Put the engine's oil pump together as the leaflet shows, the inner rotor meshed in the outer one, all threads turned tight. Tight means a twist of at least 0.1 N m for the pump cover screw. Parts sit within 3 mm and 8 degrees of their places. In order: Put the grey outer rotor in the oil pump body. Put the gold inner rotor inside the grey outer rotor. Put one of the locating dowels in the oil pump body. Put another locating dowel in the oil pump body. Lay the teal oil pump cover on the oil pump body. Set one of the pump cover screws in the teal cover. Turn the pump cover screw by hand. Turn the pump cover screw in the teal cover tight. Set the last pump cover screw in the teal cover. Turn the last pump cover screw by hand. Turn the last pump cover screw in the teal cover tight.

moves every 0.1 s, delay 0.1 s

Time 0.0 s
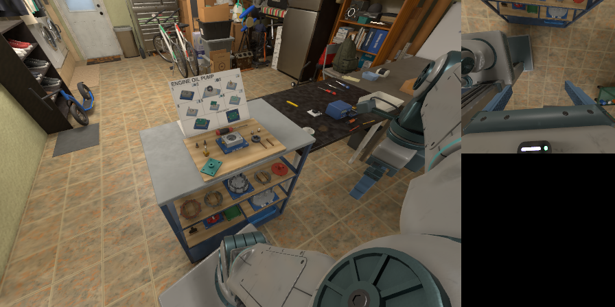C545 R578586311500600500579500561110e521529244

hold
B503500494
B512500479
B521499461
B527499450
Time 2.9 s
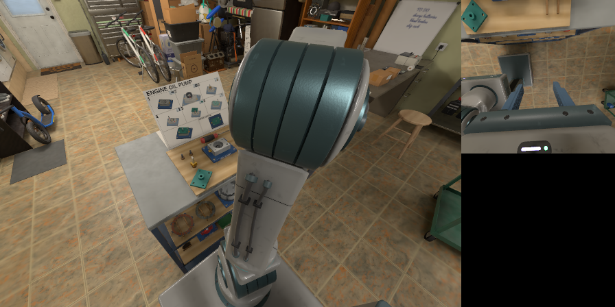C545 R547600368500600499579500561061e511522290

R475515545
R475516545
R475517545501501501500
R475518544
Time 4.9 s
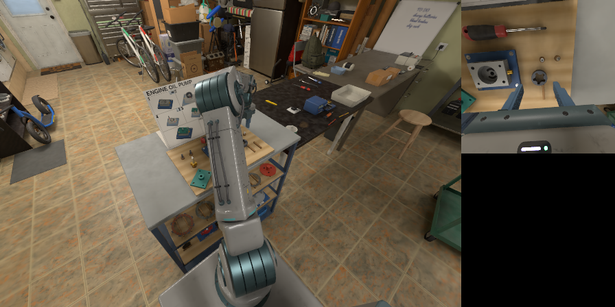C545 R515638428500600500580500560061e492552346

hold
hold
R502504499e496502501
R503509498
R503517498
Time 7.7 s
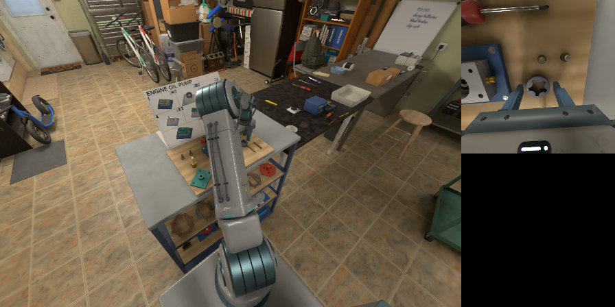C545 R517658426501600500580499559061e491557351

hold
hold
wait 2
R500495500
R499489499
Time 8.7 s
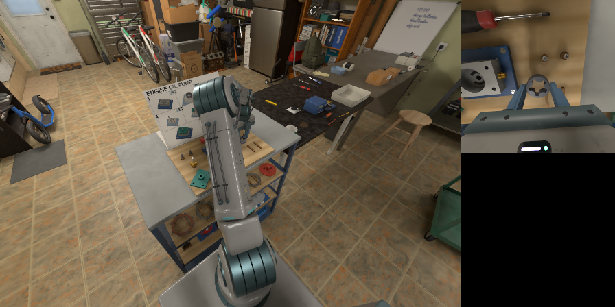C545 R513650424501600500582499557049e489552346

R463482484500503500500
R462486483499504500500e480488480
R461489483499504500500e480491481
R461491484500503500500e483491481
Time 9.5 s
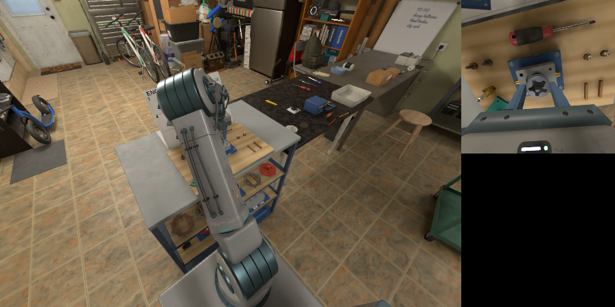C545 R486642413501600500587500549049e477545333

R500506500
R501504500
R500502500
hold
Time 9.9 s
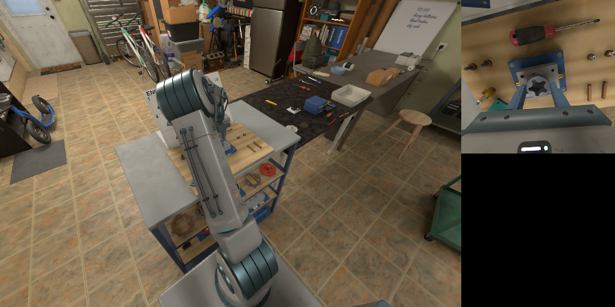C545 R486645413500600500587500549049e476545334

hold
hold
R500500500
R500502501
R499503501
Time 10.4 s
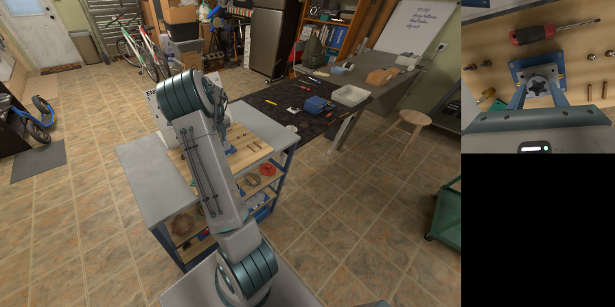C545 R486645413500600500587500550049e476546334

R499503501500499500500
R500503500
R501504500
R500505500
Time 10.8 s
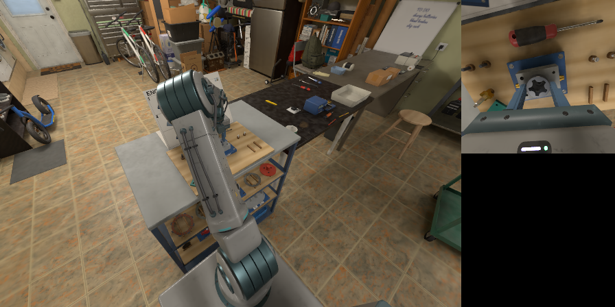C545 R486647413500600500586500550049e476546335

R500506500
R500507501
R499506501
R500500501
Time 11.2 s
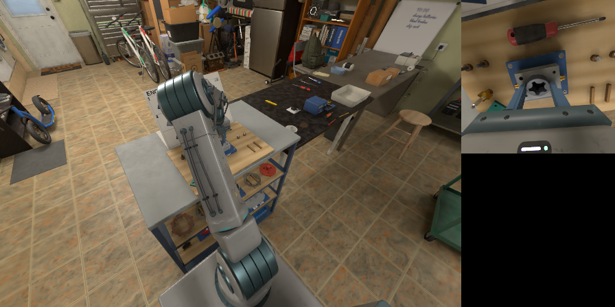C545 R486648413501600500587500550049e476547336

hold
hold
R499500501
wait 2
R499495501
R499490501
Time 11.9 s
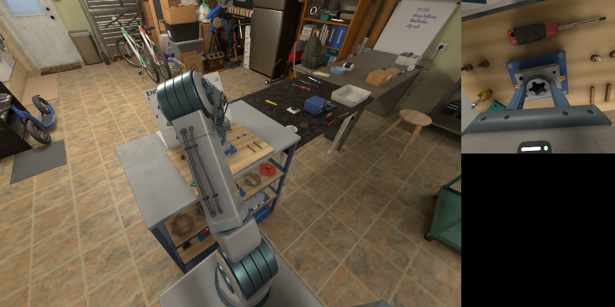C545 R486648413501600499586500550049e476546335

hold
R500497500
hold
hold
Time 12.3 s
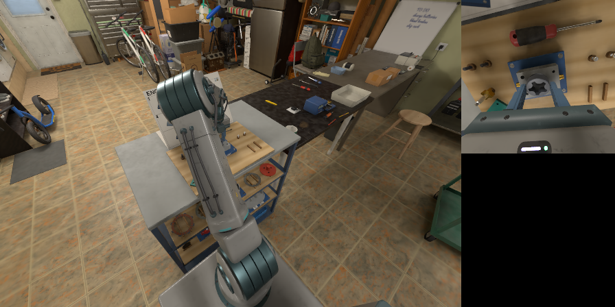C545 R485645413500600500586500550049e476546334

hold
R501499500495501497500
R501499500490502494500
R500501500488502493500
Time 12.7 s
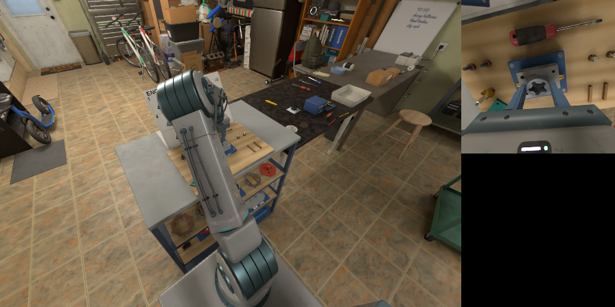C545 R486645413503600495587500549049e474549337

R500501500488501493500
R500501500491501494500
R500502500494501496500
hold
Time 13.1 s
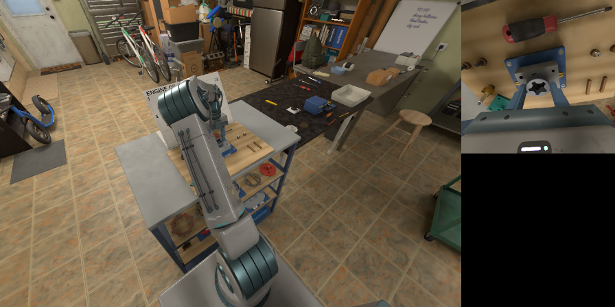C545 R486646413512597479588499548049e472556343

hold
hold
R500500500499500500500
R500501499498500500500
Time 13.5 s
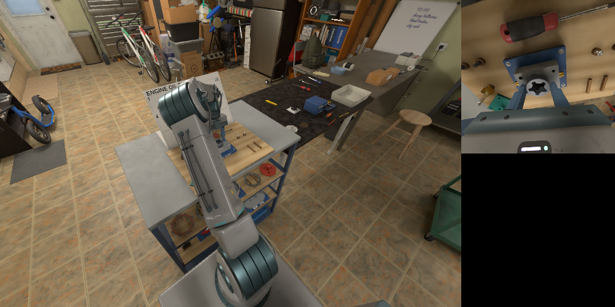C545 R486646413513597478588499548049e472557343

hold
R500501500
hold
hold
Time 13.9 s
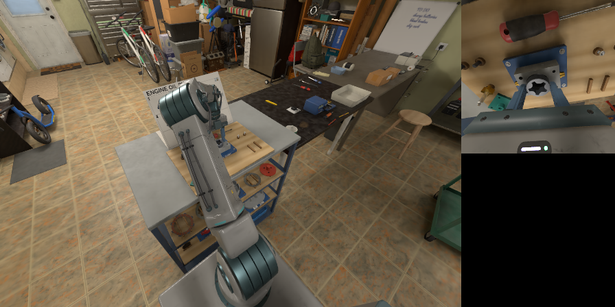C545 R486647413513596476588500548049e472557344

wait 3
R499499500
R499500500
hold
R500502500
R500503500
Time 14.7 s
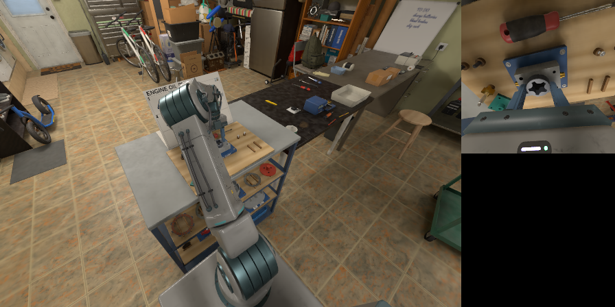C545 R485647413513596476588500548049e472557344

R500503500
R500503500
hold
hold
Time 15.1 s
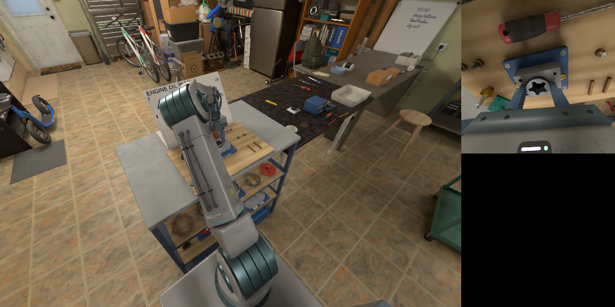C545 R485649413513596476588500548049e472558344

hold
R500500500500500500510
R500500500500500500509
hold
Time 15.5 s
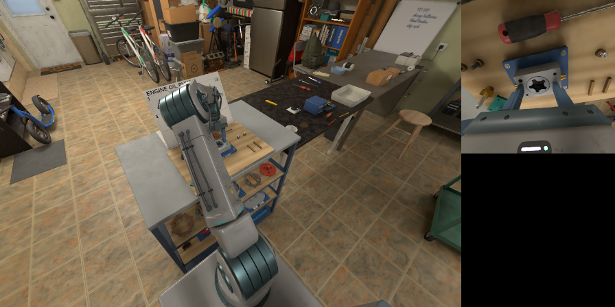C545 R485649413513596476588500548058e472558344

hold
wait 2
R500494500
R499489499500499500500
R494488493501498501500
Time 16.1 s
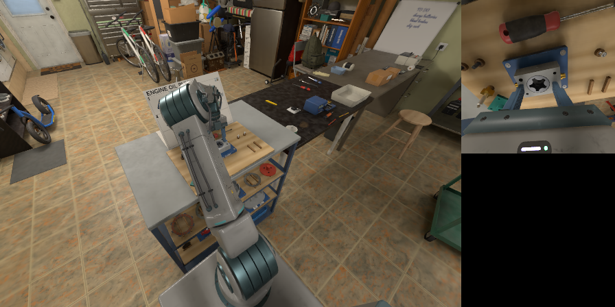C545 R485646413513596476588500548058e472557344

R486490486503496503500
R478491478505495504500
R473490473506494505491
R470490471507493505500e496473463
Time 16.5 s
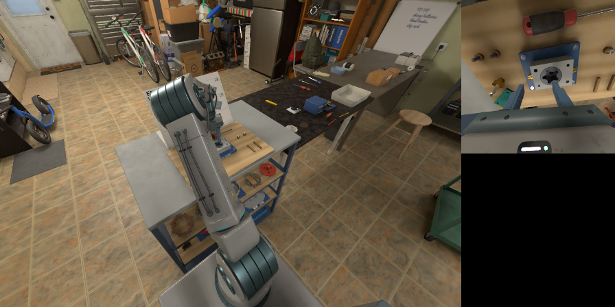C545 R476642404509598484584502554057e471547333

R470491470507493505485
R469493470507493504500
R471493471506493504491
R475496476505494504500
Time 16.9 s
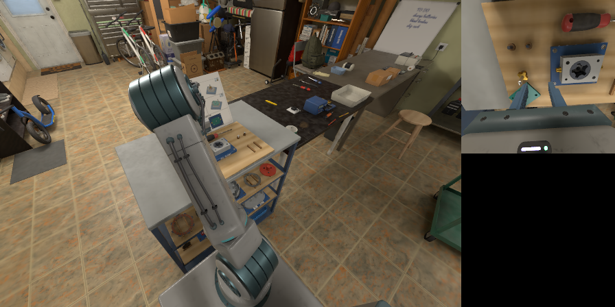C545 R463639392504600495578500563033e472537317

R482499483504496503492
R490504491
R497507497501499501500
R500507500
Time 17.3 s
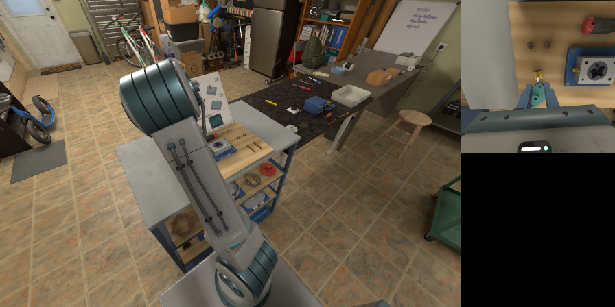C545 R458640387501600499575500566025e473535313

R500504501500500500500
hold
hold
R500500500
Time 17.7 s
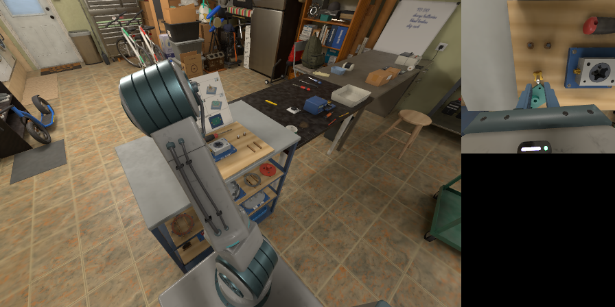C545 R458641387501600499575500566025e472535313

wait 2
R500504501
R500509501
R499514502
R499516502
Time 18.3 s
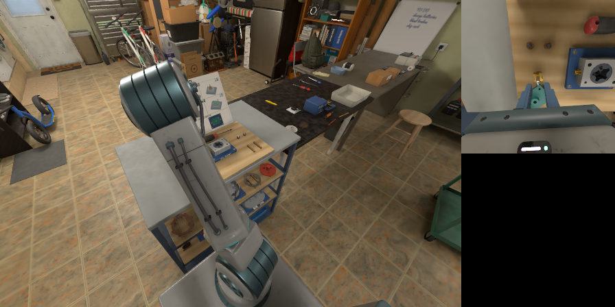C545 R458644388501600499575500566025e471537315

R500515501
R500512500
R500509499
R500506500
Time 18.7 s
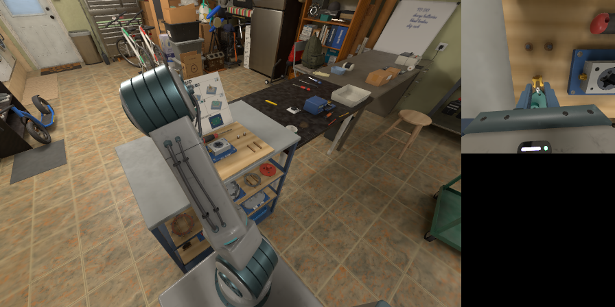C545 R458650388501600499575500566025e469538317

R500503500
R500501500
hold
R500500500500500500476
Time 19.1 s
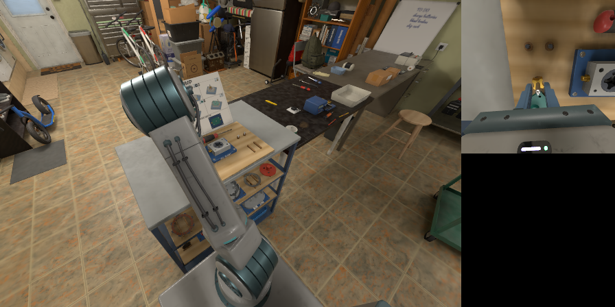C545 R458651388501600499575500566025e469539318

R500500500
hold
hold
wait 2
R500492500
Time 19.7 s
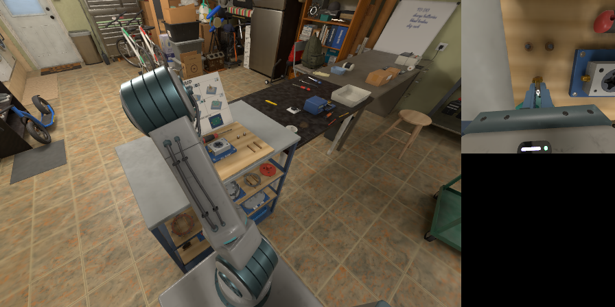C545 R458651388501600499575500566009e469539318

R501484501
R506481505500502500500
R513483511500503500500
R522485520500504500500
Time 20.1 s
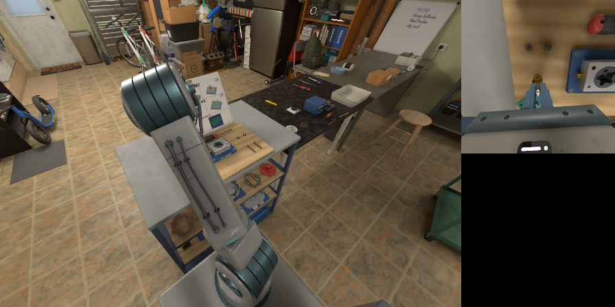C545 R459645389501600499576500565009e472537317

R529486527500505500500e505505513
R533489530500506500500
R533491530500506500500
R533493530500506500500
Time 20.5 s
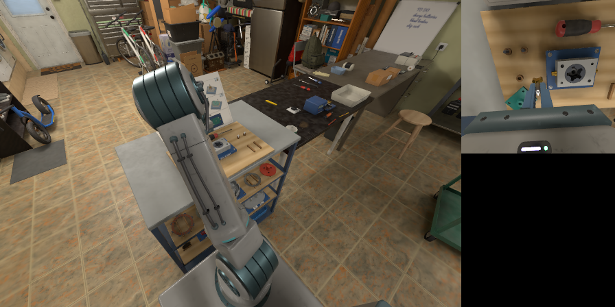C545 R472639401501600499581500559009e475539323

R532494530500506500500
R527498525500505500500
R520501518501504500500
R510504509
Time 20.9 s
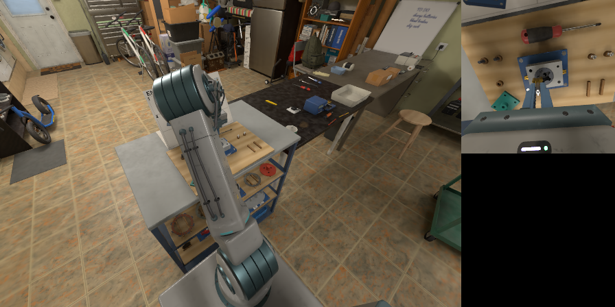C545 R485638412500600499586500552009e478543332

R503507503
R500506500
R500504500
hold
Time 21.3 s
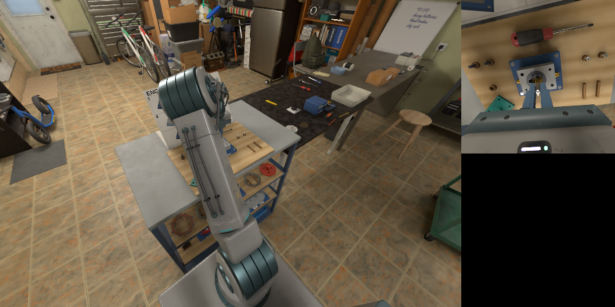C545 R486640414501600499586500551009e478544333

hold
hold
R499501499
R499502499
R499503499
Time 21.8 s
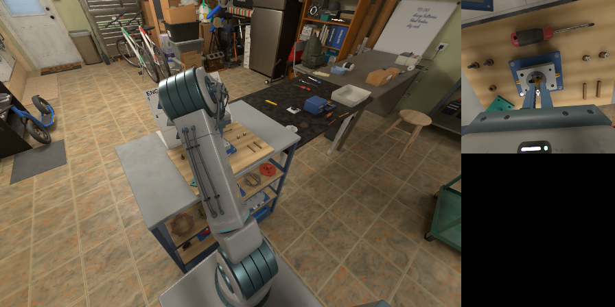C545 R486641413501600499586500551009e477545333

R499504500
R500504500
R500505500
R500505500
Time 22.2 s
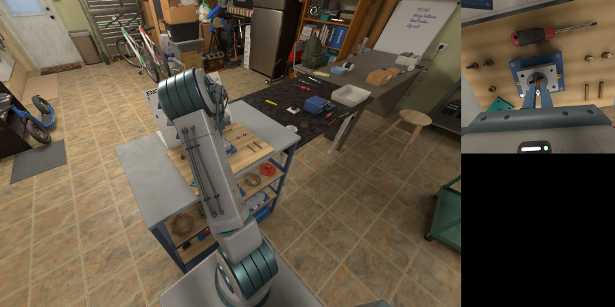C545 R486643413501600500586500551009e477545334

R500505500
R500505500
R500506500
R500506500
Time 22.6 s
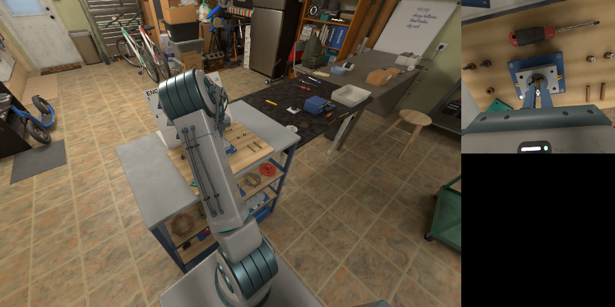C545 R486645413501600500586500551009e477546335

R500504500
hold
hold
R500500500
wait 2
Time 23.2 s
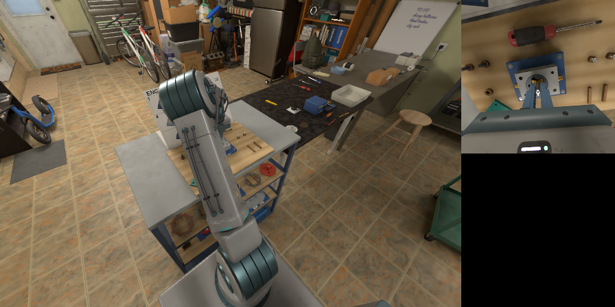C545 R486646414501600499586500551009e477546335

hold
R500500500500500500512
hold
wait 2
R500498500
